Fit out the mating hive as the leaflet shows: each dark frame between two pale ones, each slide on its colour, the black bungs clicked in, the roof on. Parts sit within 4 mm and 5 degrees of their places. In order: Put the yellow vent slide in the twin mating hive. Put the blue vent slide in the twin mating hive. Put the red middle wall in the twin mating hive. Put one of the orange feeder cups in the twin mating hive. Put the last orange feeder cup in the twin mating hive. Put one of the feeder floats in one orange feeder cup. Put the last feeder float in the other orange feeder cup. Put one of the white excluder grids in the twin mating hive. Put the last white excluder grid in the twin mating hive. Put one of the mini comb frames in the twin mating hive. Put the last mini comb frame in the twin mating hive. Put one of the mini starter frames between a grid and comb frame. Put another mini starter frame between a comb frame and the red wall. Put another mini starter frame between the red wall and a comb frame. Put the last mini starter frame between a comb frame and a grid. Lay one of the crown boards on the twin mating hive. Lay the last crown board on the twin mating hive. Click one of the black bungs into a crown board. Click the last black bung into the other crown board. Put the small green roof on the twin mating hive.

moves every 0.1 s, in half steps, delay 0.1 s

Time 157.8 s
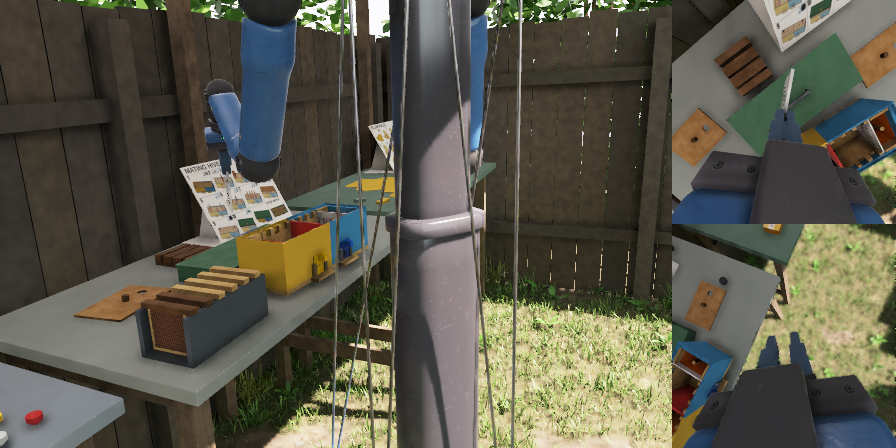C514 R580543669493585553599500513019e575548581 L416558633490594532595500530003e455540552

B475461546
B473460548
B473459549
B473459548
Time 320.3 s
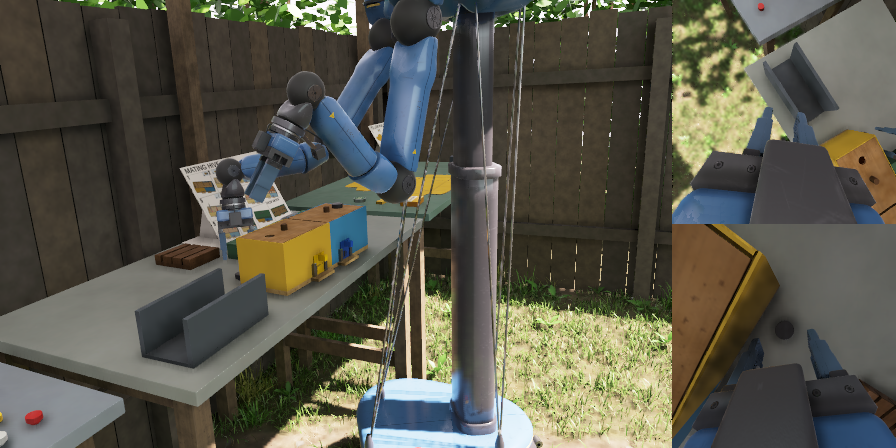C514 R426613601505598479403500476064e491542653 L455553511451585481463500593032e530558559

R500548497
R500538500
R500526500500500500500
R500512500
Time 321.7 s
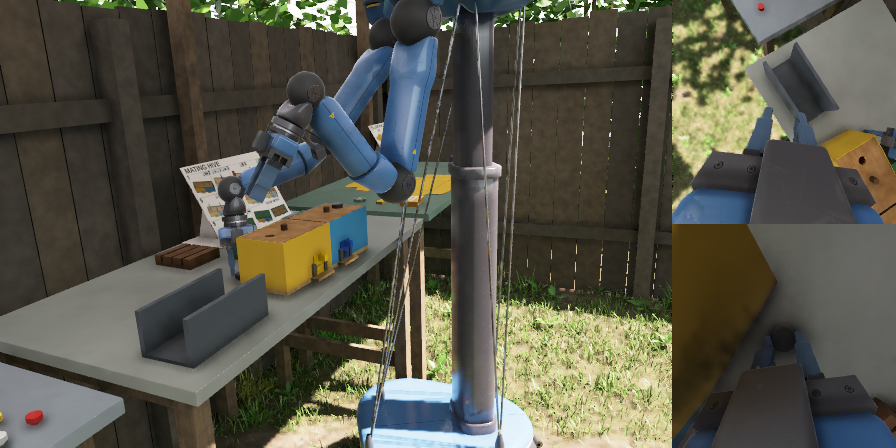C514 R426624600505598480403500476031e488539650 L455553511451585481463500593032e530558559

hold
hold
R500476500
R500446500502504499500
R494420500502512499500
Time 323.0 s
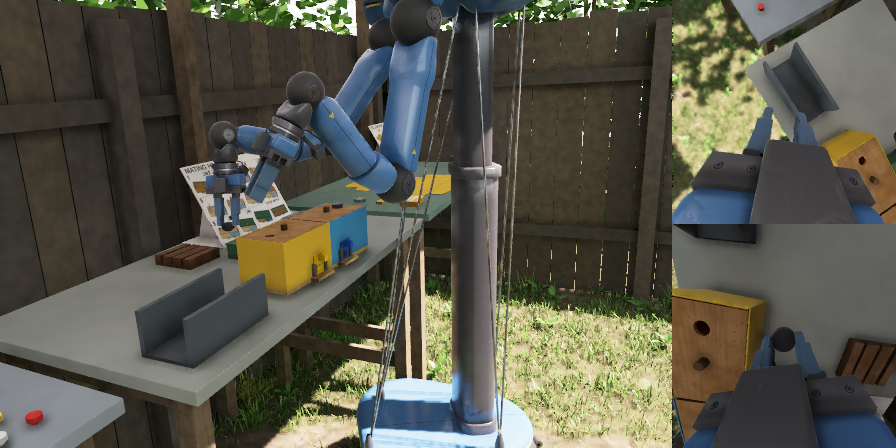C514 R423586595497599486402500521031e490539648 L455553511451585481463500593032e530558559

R538470471501536502500
R546474471500536503500
R552478472500538503500
R556482473498538501500
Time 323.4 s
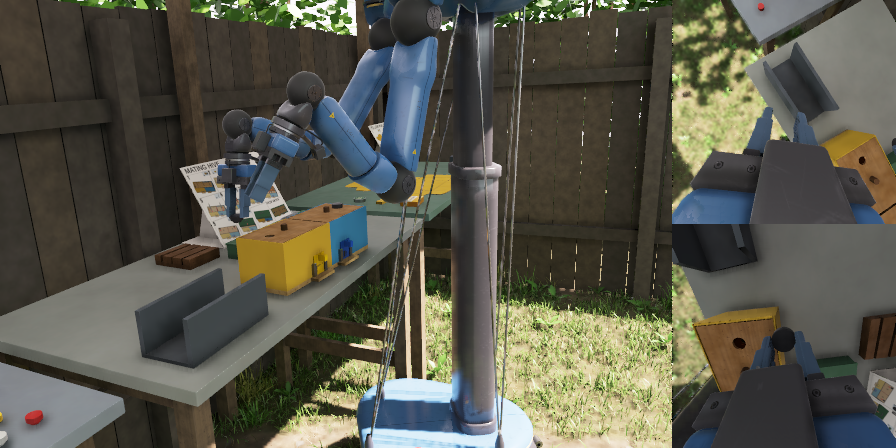C514 R432580588492599488412498547031e495541645 L455553511451585481463500593032e530558559

R559484477498538501500
R557490481497538503500
R554496483497536503500
R549504487496536501500
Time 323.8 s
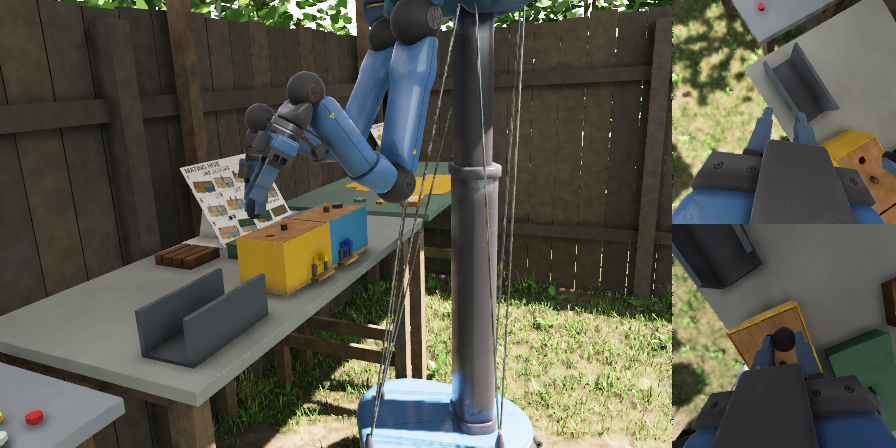C514 R444577583486598490429498571031e503545644 L455553511451585481463500593032e530558559

R542512491494536502500
R526518496494530502500
R513522500496520501500
R506516500498510501500
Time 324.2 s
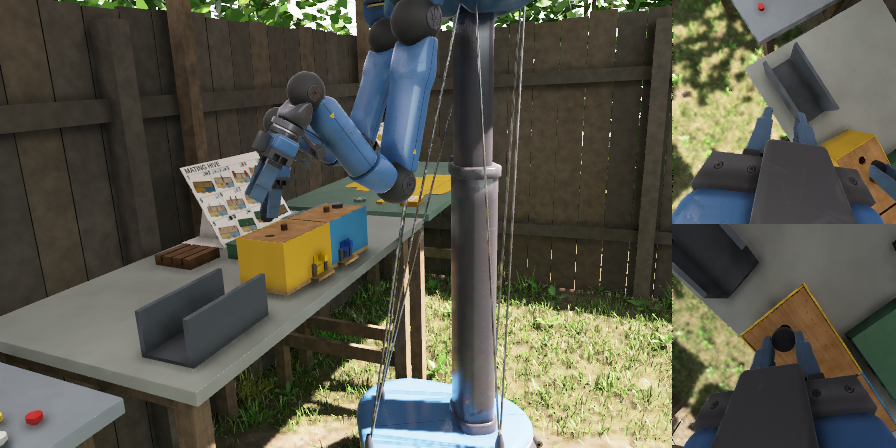C514 R452579581482598490449500586031e510548645 L455553511451585481463500593032e530558559

R502506499500504500500
hold
hold
hold
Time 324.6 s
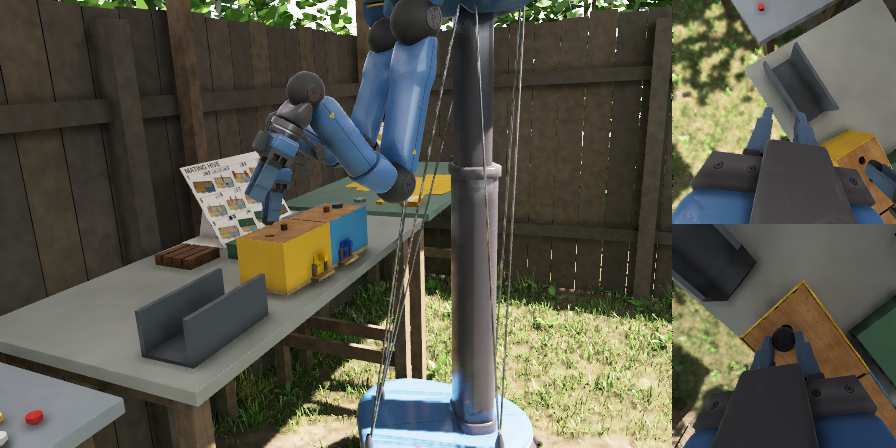C514 R452581581482598490451500587031e511549646 L455553511451585481463500593032e530558559

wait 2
R500518503
R498534504
R498534504
R500526503
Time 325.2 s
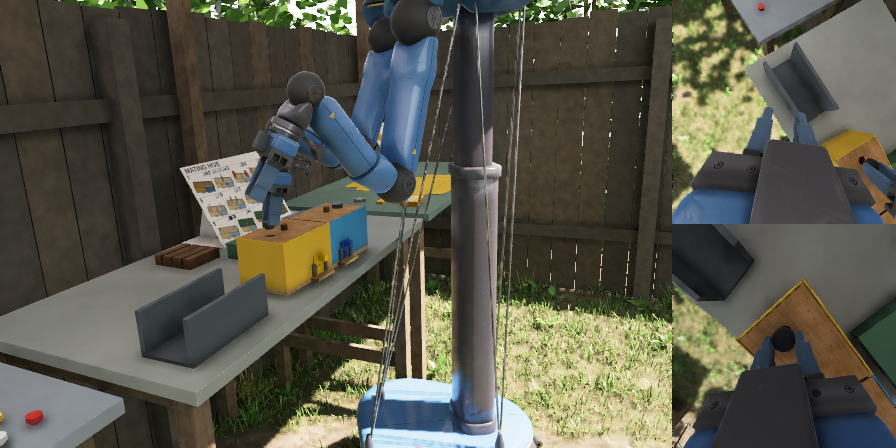C514 R452585582482598490451500587031e511549647 L455553511451585481463500593032e530558559

R501522502
R501518502
R504520505503500497500
R509526511506500495500
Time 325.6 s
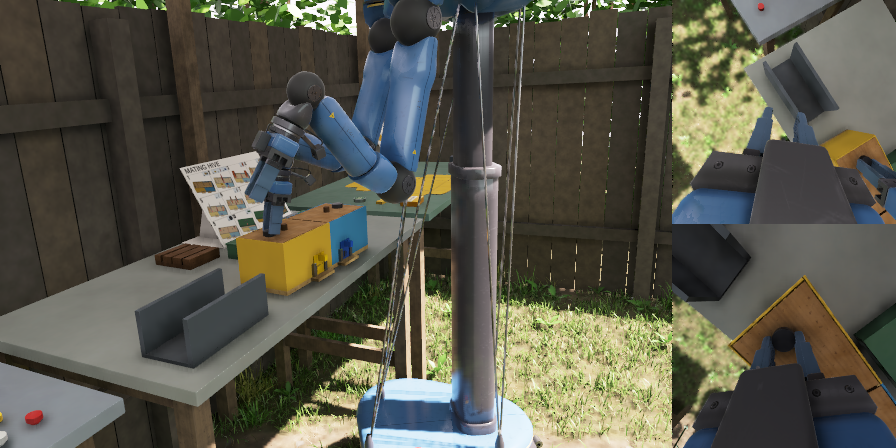C514 R452590582482598490451500587031e512550648 L455553511451585481463500593032e530558559

R514538517508500491500
R519550523512498487500
R518552524
R515548521
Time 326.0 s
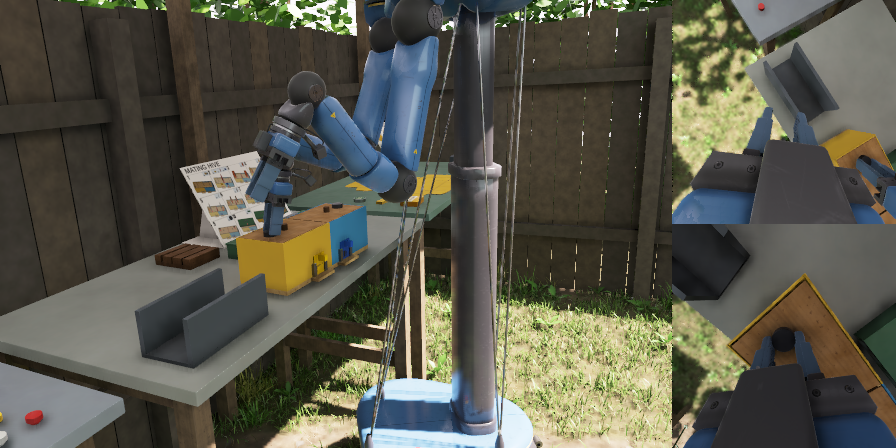C514 R452591582483598491451499587032e512550648 L456553511450585481463500593032e530557559

R510536515505500493500
R505526509503500497500
R500516503502500499500
R496510498499500498500
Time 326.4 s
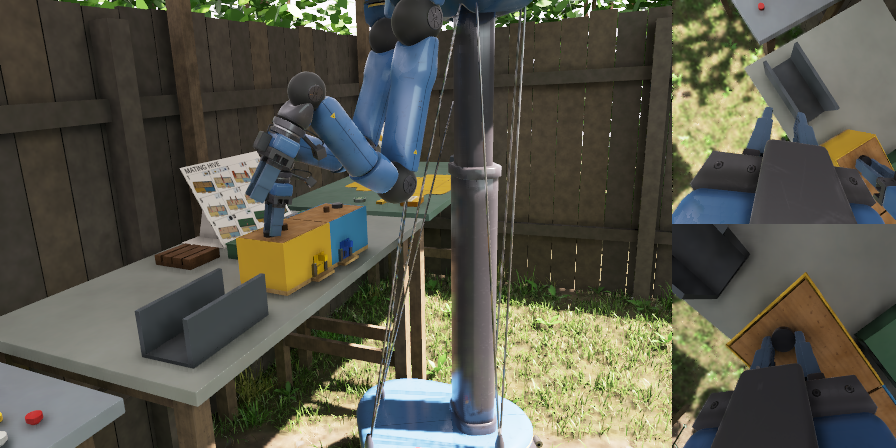C514 R452591582482598491451499587032e512550648 L456553511451585481463500593032e530558559

R496508498498500501500
hold
hold
R497500500
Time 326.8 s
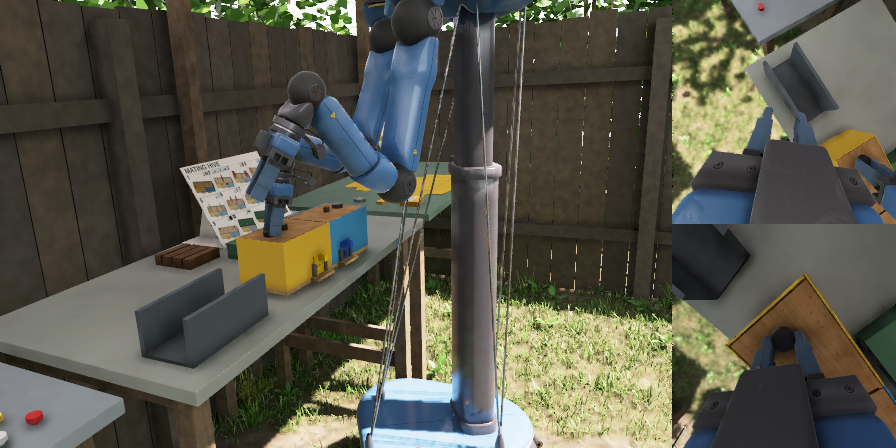C514 R452591582482598490451500587032e512550648 L456553512450585480463500593032e530558559

R497492500
hold
hold
hold
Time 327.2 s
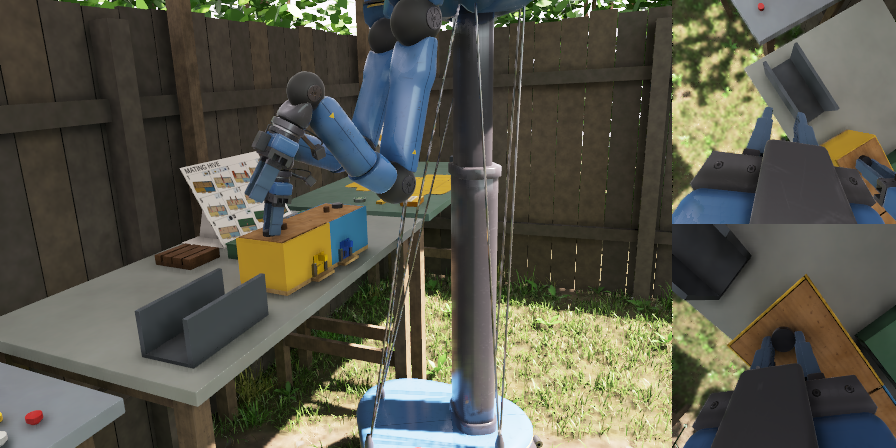C514 R452590582482598490450500587032e512550648 L455553511451585481463500593032e530558559

hold
hold
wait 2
R497504500500502500500
R496508498
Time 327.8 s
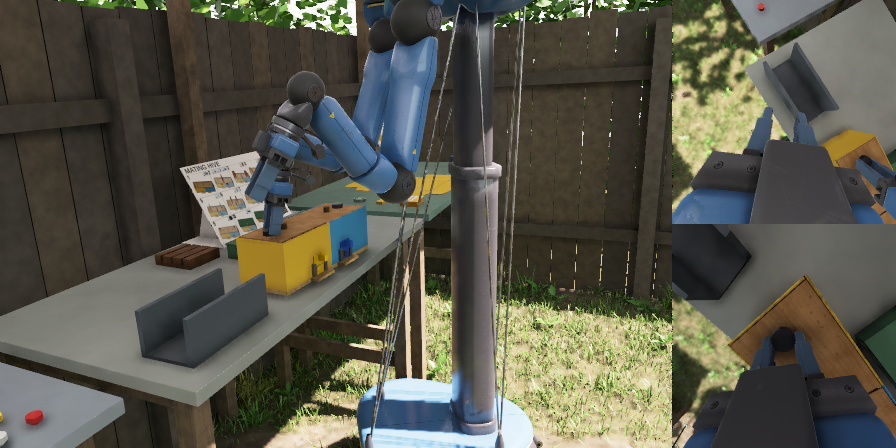C514 R452590582482598490450500587032e512550648 L455553511451585481463500593032e530558559

hold
R497504500
hold
hold
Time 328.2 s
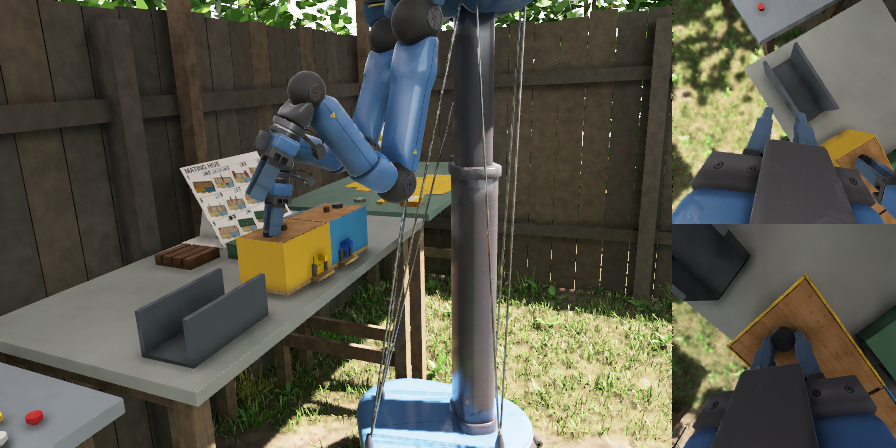C514 R452591582482598490451500587032e512550648 L456553511451585480463500593032e530558559

R497504500500500500514
hold
hold
hold
hold
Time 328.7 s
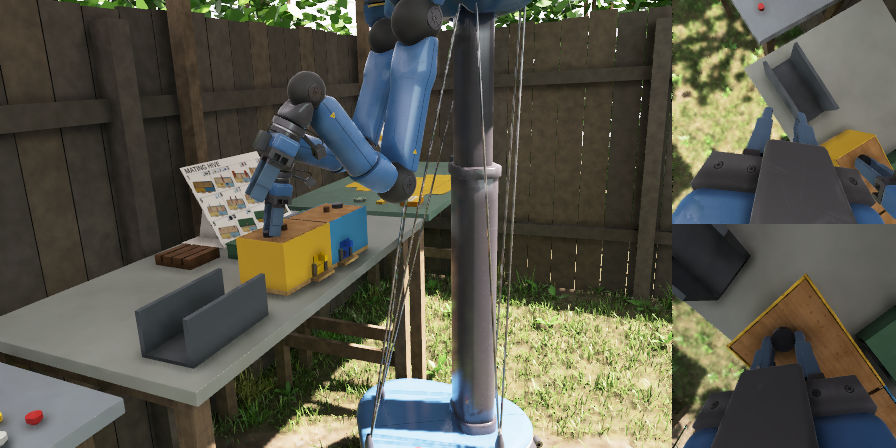C514 R452591582482598490451500587032e512550648 L456553511451585481463500593032e530558559

hold
hold
hold
hold
hold
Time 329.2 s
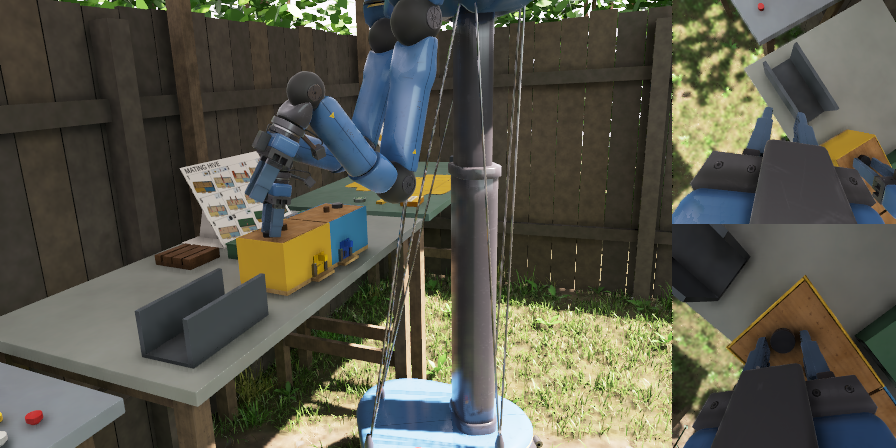C514 R452591582482598490451500587045e512550648 L455553511451585481463500593032e530558559

hold
R501482502
R499462508500496503505
R499454533498490504500
R501462560497486505500
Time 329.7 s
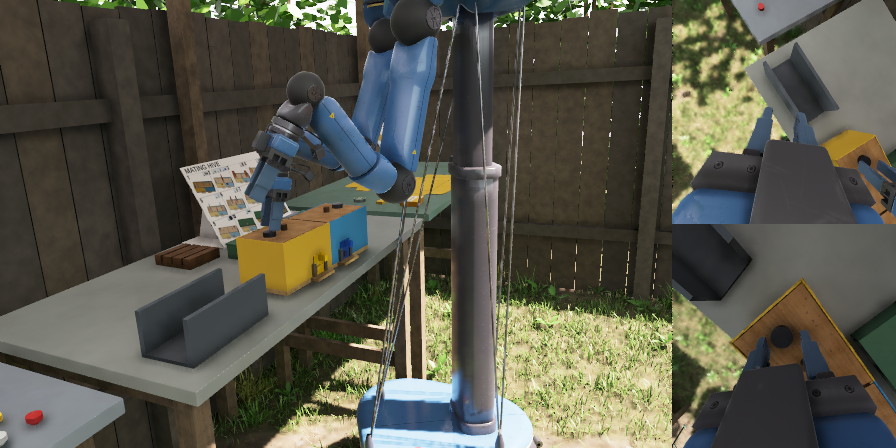C514 R452586583481598489449500586046e512550648 L455553511451585481463500593032e530558559

R499474585495486507500
R497484599495484507500
R498494606497484505500
R500500605497486505500
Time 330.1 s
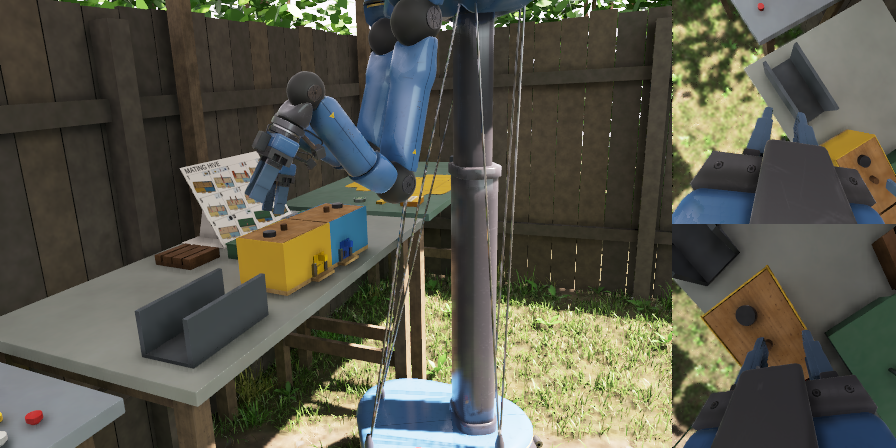C514 R451580603478596483439500579050e517555660 L455553511451585481463500593032e530558559

R498504603497486505500
R497506602497486505500
R498508603495488504500
R498508603495488504500
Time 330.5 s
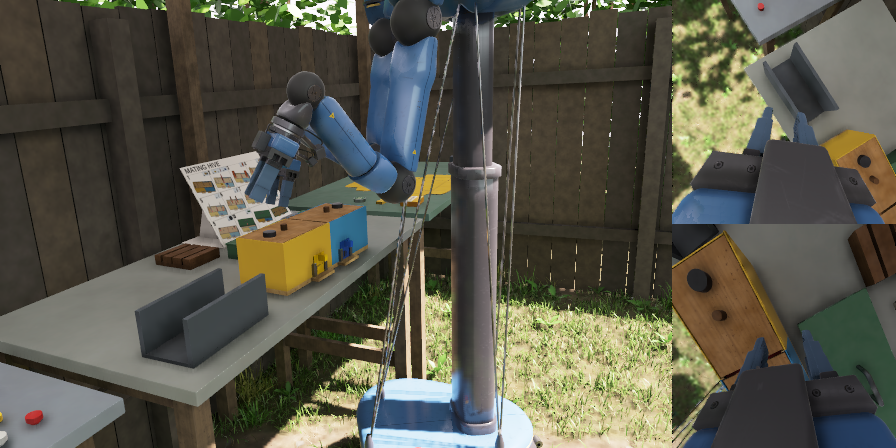C514 R452581626476595478431500572050e527559673 L455553511451585481463500593032e530558559

R498510603497486505500
R498512603497486505500
R498514603495488504500
R498514603495488504500
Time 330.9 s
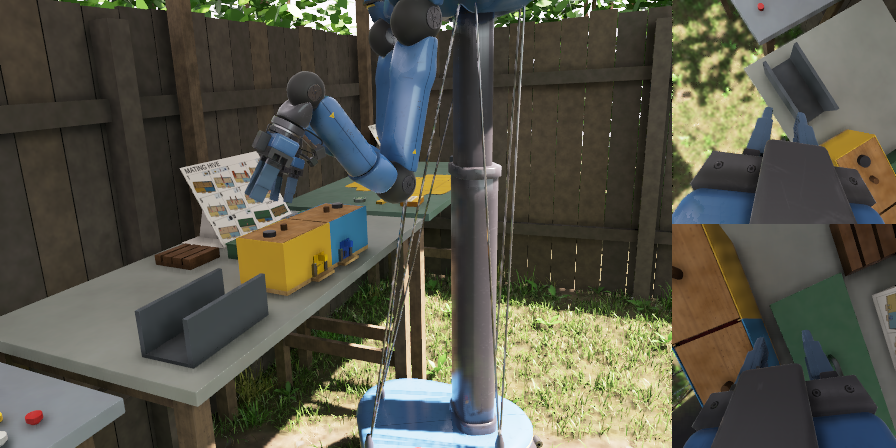C514 R452584649476593471424500565050e537560680 L455553511451585481463500593032e530558559

R498516603497486505500
R498518603497484505500
R499522601495484504500
R499524595494484502500
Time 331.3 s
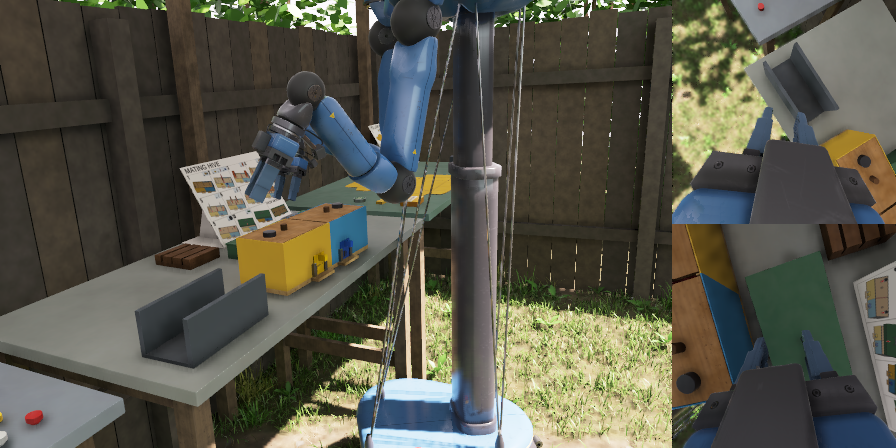C514 R452587671476590465417499556050e541560680 L455553511451585481463500593032e530558559

R498528575494486502500
R497528549495488504500
R499518524
hold
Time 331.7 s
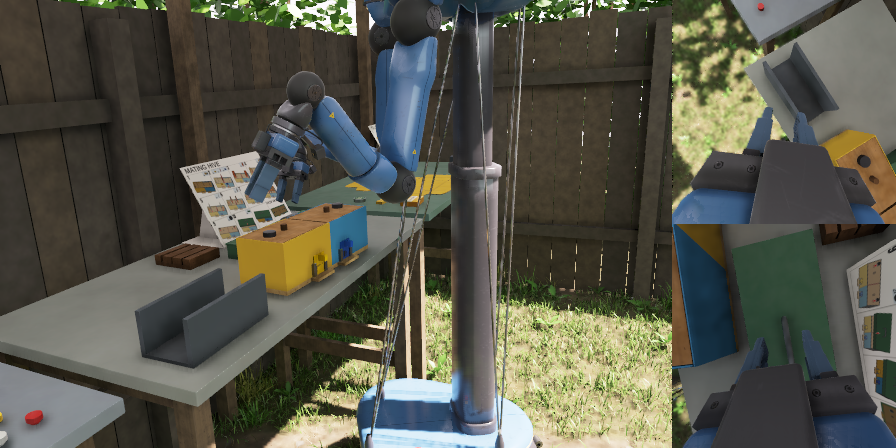C514 R452593686477588458412500547050e537560680 L455553511451585481463500593032e530558559

hold
hold
R500500500
hold
hold
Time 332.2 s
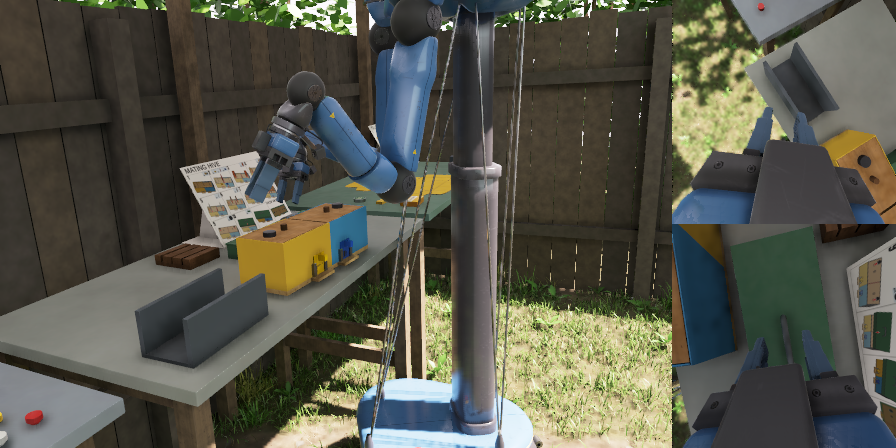C514 R452593686477588459412499547050e537560680 L455553511451585481463500593032e530558559

R500522503
R500546503
R501554502500498497500
R501552502
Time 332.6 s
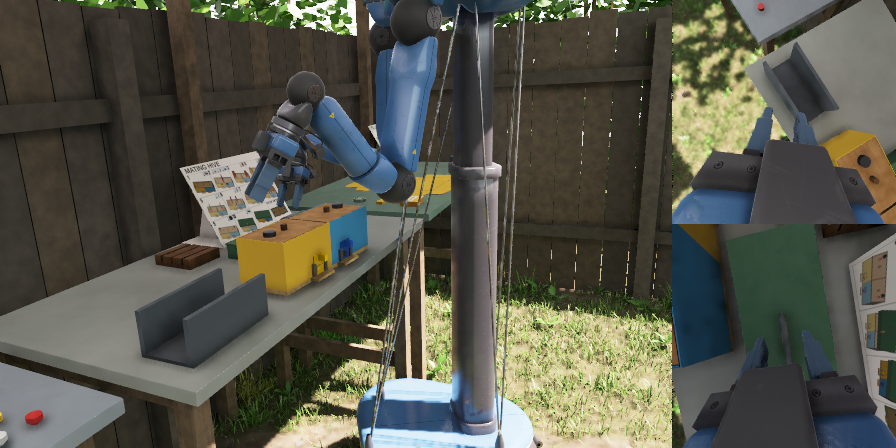C514 R452598686477588459412500547050e538560680 L455553511451585481463500593032e530558559

R500540503500500500500
R501528502
R500514500
hold
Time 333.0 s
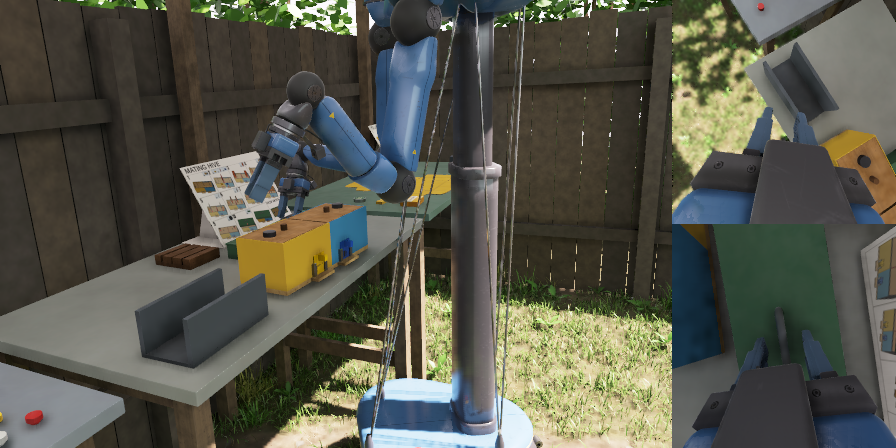C514 R452607687478588458412500547050e538560680 L455553511451585481463500593032e530558559

hold
R500500500500500500460
R500500500500500500460
R501498502500500500460
hold
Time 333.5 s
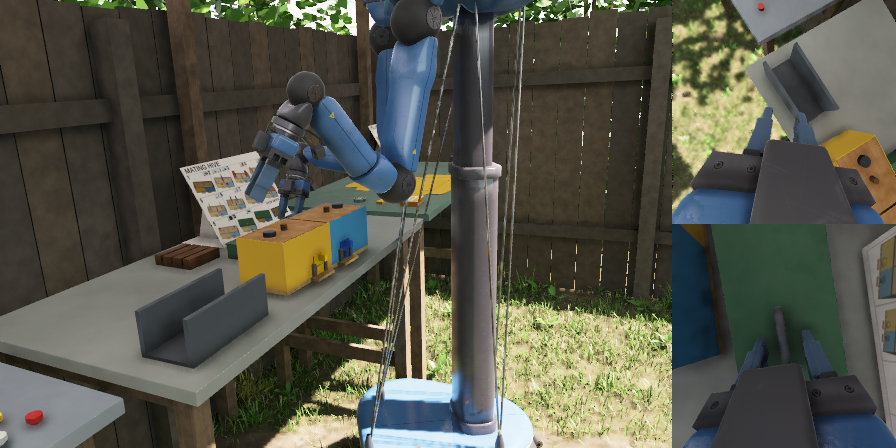C514 R452608687478588458412500547050e538560680 L455553511451585481463500593032e530558559

R502500499
hold
R500500500500500500460
R500500500500500500467
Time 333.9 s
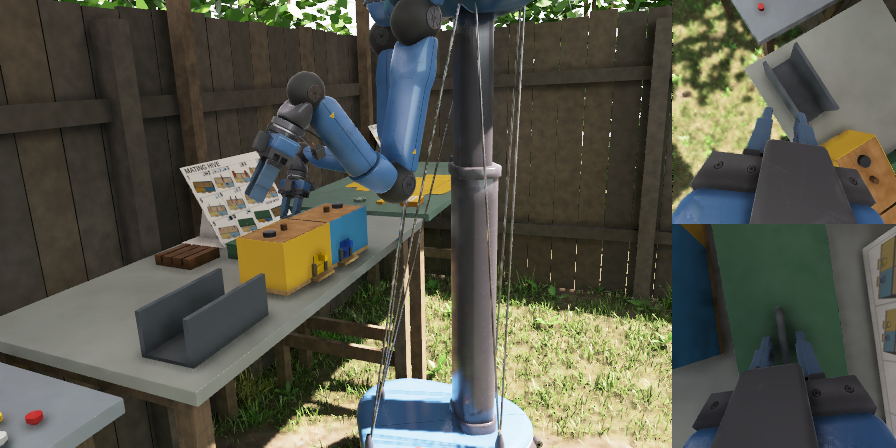C514 R452608686478588458412500547026e538560680 L455553511451585481463500593032e530558559

hold
hold
hold
hold
R500476500
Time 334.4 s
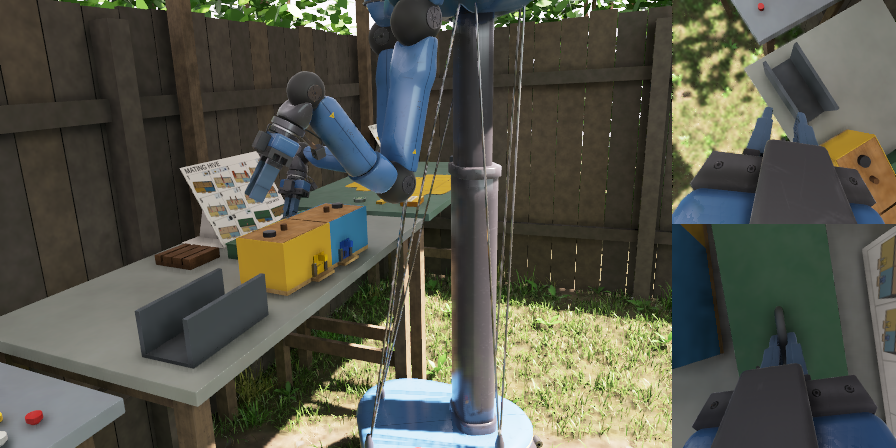C514 R452608686478588458412500547011e538560680 L455553511451585481463500593032e530558559

R499450498
R491420492
R485402482500500503500
R474398469
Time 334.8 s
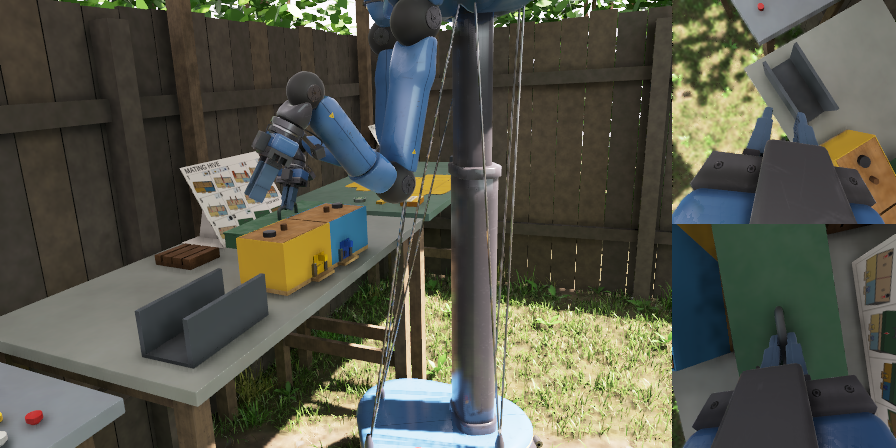C514 R451596685479589459412501547011e537560680 L455553511451585480463500593032e530558559

R467406455498500504500
R461418441498500504500
R459430430498500507500
R463438419496500508500
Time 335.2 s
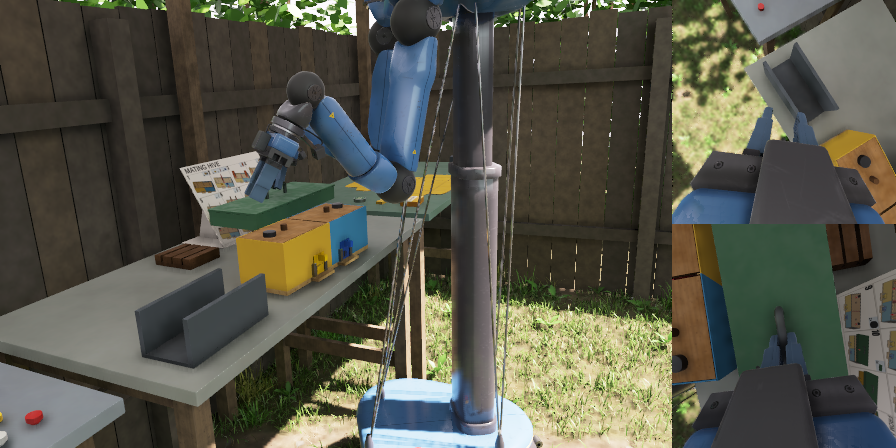C514 R443577675476588459412498548011e529559682 L455553511451585480463500593032e530558559

R472446411496500508500
R487454407496500508500
R502460404
R522464403496500501500
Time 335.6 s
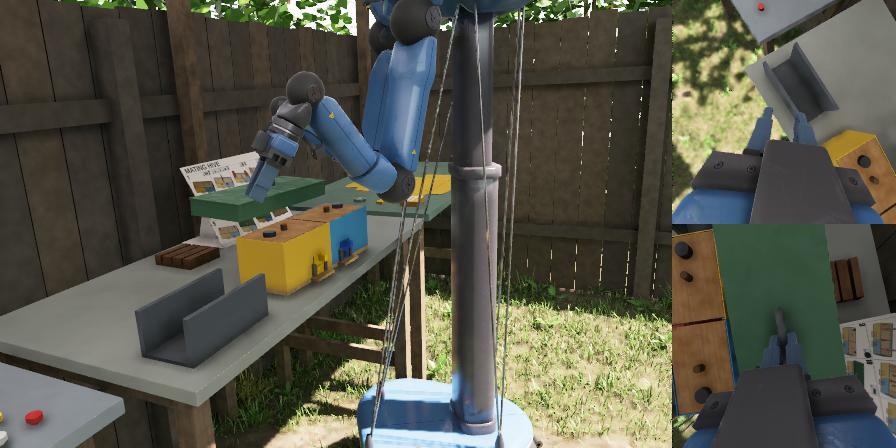C514 R438567655471586458413495549011e523559680 L455553511451585480463500593032e530558559

R541470405
R555478414497500497500
R569482421499498496500
R578486429500498494500
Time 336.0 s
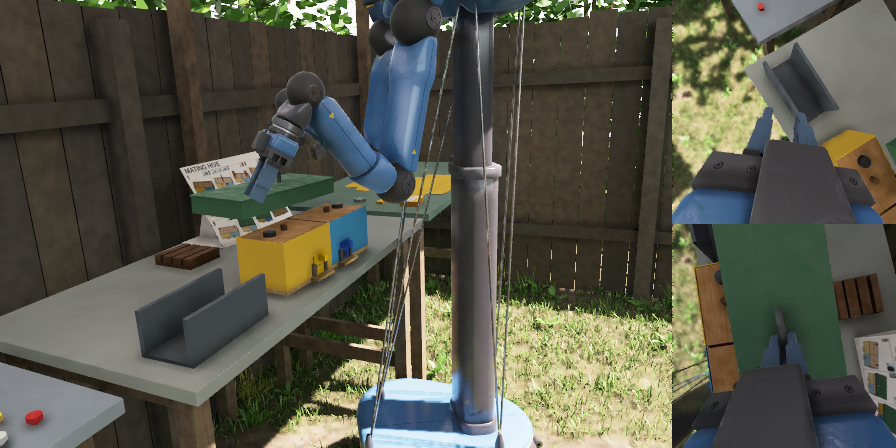C514 R447561635472586458414497550011e524559676 L455553511451585480463500593032e530558559

R585492436500500494500
R587498442500500494500
R584506447502498496500
R564518464500498497500
